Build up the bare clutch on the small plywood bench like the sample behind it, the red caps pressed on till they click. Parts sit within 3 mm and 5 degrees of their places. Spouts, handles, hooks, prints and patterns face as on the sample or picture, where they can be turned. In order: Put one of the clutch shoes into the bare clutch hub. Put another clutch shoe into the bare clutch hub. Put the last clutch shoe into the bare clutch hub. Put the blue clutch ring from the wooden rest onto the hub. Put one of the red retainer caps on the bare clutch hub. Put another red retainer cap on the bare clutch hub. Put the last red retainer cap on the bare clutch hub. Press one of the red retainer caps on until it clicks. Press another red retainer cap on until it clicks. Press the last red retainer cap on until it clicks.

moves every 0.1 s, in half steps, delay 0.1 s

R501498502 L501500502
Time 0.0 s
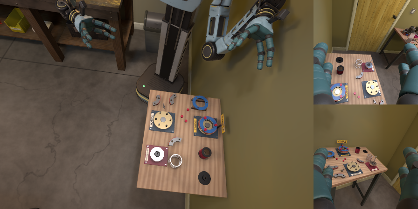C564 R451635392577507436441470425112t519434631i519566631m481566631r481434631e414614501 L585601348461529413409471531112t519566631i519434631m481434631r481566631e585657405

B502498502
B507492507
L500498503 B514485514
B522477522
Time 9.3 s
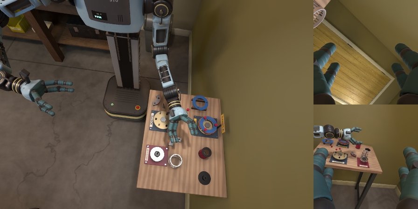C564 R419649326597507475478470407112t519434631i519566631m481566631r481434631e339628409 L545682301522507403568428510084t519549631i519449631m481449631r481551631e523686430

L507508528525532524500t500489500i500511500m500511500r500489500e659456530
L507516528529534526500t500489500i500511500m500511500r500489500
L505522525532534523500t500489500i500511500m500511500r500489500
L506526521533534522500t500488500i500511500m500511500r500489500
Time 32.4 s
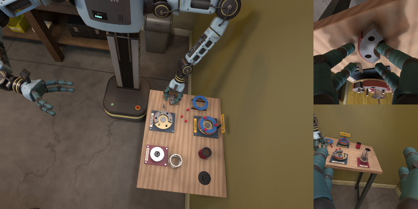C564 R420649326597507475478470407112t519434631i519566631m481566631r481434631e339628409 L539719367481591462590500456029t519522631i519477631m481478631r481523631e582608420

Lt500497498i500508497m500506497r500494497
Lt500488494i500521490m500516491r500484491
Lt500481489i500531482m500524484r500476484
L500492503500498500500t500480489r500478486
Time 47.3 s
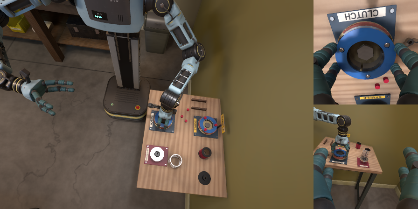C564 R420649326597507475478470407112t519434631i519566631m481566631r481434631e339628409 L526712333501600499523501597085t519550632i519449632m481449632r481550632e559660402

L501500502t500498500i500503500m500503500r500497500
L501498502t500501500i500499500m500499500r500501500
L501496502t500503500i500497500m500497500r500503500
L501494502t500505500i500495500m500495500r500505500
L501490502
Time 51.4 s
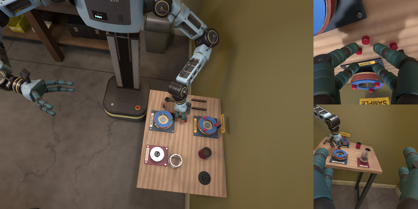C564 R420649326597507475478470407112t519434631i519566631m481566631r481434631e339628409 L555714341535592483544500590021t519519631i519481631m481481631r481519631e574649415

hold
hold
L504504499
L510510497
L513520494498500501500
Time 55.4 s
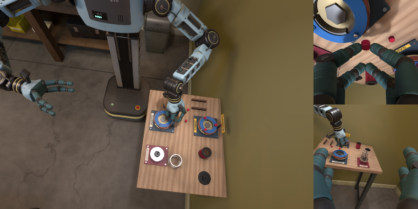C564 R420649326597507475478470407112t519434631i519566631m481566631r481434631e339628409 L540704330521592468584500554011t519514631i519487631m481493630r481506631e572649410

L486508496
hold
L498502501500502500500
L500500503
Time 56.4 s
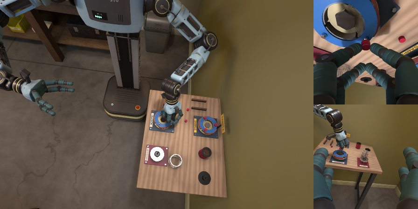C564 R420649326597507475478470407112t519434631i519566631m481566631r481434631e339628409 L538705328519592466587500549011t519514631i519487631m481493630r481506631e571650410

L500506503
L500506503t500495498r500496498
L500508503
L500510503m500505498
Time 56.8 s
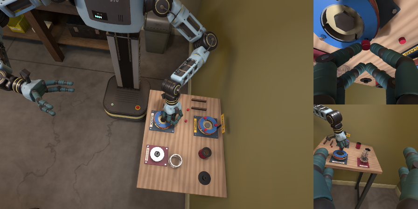C564 R420649326597507475478470407112t519434631i519566631m481566631r481434631e339628409 L538707329519592466587500549011t519513631i519487631m481493630r481506630e571650410

Lr500495498
hold
hold
hold
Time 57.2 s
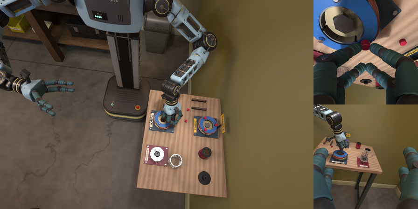C564 R420649326597507475478470407112t519434631i519566631m481566631r481434631e339628409 L538708329519592466587500549011t519513631i519486631m481494630r481506630e571650410

Lt500497499i500505498m500503499r500497499
Lt500499500i500502500m500501500r500499500
L501496502t500501500i500499500m500499500r500501500
L501494502t500503500i500497500m500497500r500503500
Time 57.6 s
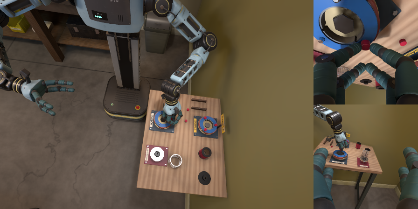C564 R420649326597507475478470407112t519434631i519566631m481566631r481434631e339628409 L538708329519592466587500549012t519514631i519486632m481493631r481507631e571650410

L501484502t500505500i500495500m500495500r500505500
L503476503500502500500t500507500i500493499m500490500r500510500
L515472506500510500500t500503500i500497499m500490500r500510500
L530476512500522500500
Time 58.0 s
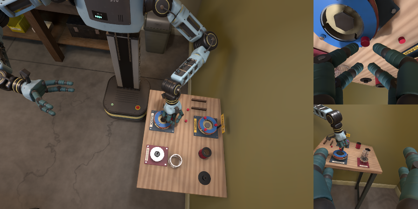C564 R420649326597507475478470407112t519434631i519566631m481566631r481434631e339628409 L539705329519592466588500548024t519520631i519480631m481485631r481515631e572648410

L548484518500532500500i500501500
L563494524500540500500
L571502524500544500500
L571512524500546500500
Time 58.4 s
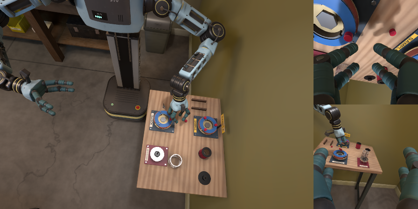C564 R420649326597507475478470407112t519434631i519566631m481566631r481434631e339628409 L547704332511592463596500529022t519519631i519481631m481481631r481519631e579636416

L569522521498546501500
L562532516498544501500
L550538508498540501500
L537542501499534498500
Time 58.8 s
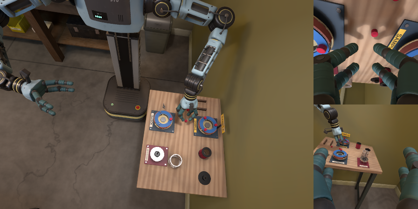C564 R420649326597507475478470407112t519434631i519566631m481566631r481434631e339628409 L557708334501592461600501504022t519519631i519481631m481481631r481519631e582623419

L520538496499528498500
L507532496499522498500
L502520499
L500510500500506500500
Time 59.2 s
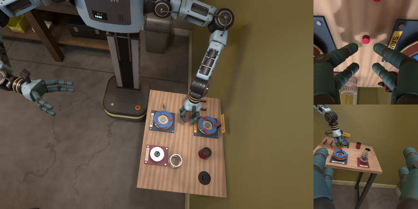C564 R420649326597507475478470407112t519434631i519566631m481566631r481434631e339628409 L560714333496592461600500491022t519519631i519481631m481481631r481519631e582626419

hold
hold
hold
hold
L499504496
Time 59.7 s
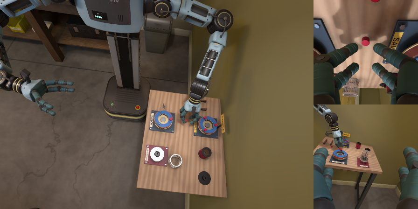C564 R420649326597507475478470407112t519434631i519566631m481566631r481434631e339628409 L560715333496592461599500490022t519519631i519481631m481481631r481519631e582627419

L497510490
L497518487
L497520487
L498520491
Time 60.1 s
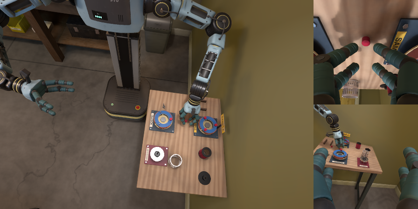C564 R420649326597507475478470407112t519434631i519566631m481566631r481434631e339628409 L560717331496592461600500490022t519519631i519481631m481481631r481519631e581631419

L497516497
L497512500
hold
hold
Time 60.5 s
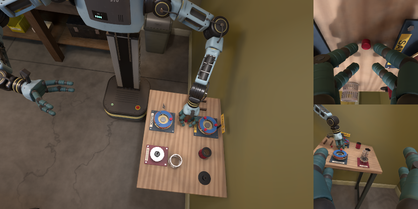C564 R420649326597507475478470407112t519434631i519566631m481566631r481434631e339628409 L559720330496592461600500490022t519519631i519481631m481481631r481519631e580635419

hold
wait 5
Lt500495500i500505500m500504500r500496500
hold
Lt500495500i500505500r500496500
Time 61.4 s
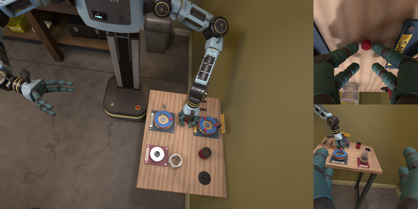C564 R420649326597507475478470407112t519434631i519566631m481566631r481434631e339628409 L559720330496592461600500490018t519517631i519483631m481482631r481518631e580635418

Lt500495500i500505500m500504500r500496500
Lt500495500i500505500m500504500r500496500
Lt500501500i500500499r500496501
Lt500501499i500500499m500504500r500496500
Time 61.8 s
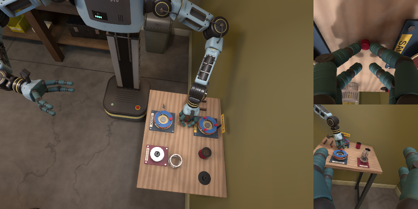C564 R420649326597507475478470407112t519434631i519566631m481566631r481434631e339628409 L559720330496592461600500490012t519513632i519485632m481487631r481513631e580635418

Lm500504500r500495500
Lr500495500
Lm500504500r500495500
Lm500504500r500495500
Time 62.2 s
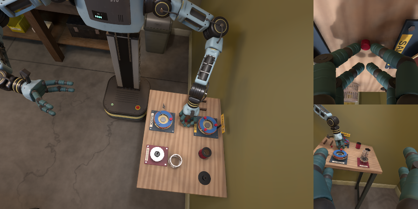C564 R420649326597507475478470407112t519434631i519566631m481566631r481434631e339628409 L559720330496592461600500490014t519515631i519485631m481491631r481507631e580635418

Lm500504500r500497500
Li500502500m500501500r500498499
Lt500497499i500506498m500505498r500494497
L498492501
L497482503
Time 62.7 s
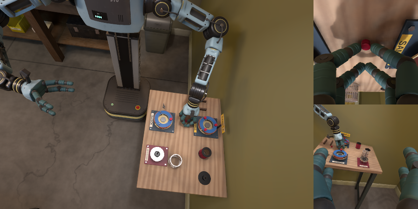C564 R420649326597507475478470407112t519434631i519566631m481566631r481434631e339628409 L559720330496592461600500490012t519514631i519486631m481493631r481505631e580635418

L493464504500502500500t500497499i500504499m500504498
L485448507500504500500
L465436511500508500500
L437432515500512500500
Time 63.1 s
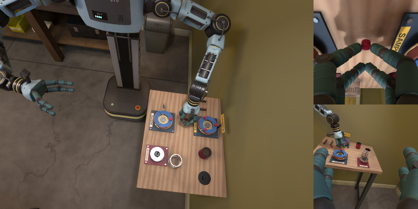C564 R420649326597507475478470407112t519434631i519566631m481566631r481434631e339628409 L557713331495592461599500488011t519514630i519486631m481493631r481505631e581630419

L411440521500514500500t500497499i500505498m500505497
L389452526500514500500m500505498
L381466528500514500500
L381480528500514500500
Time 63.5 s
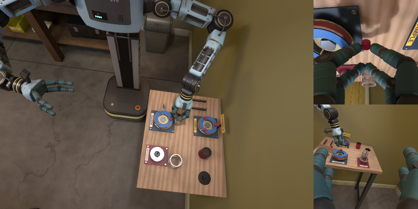C564 R420649326597507475478470407112t519434631i519566631m481566631r481434631e339628409 L541704334493592462598500481011t519514630i519487631m481493631r481505631e581629418

L391490524500512500500
L407498522500510500500
L426504517501508502500
L447508515501506502500
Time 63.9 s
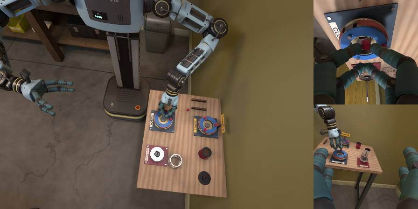C564 R420649326597507475478470407112t519434631i519566631m481566631r481434631e339628409 L525704337491592462597499475011t519514630i519487631m481493631r481505631e578638416

L466508509
L484506505498504501500
hold
hold
